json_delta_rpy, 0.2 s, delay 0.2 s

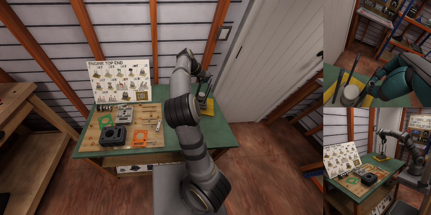R 559 -116 238, 31 -15 -94, -30 -95 6, 1, tips 13 29 104, 13 49 106, 6 37 55. Base. Camera 17 154 657, 65 -4 -76, -6 -100 0

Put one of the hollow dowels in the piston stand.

{"arm": {"position": {"x": -0.1, "y": 0.0, "z": -28.3}, "grip": 0.00}}
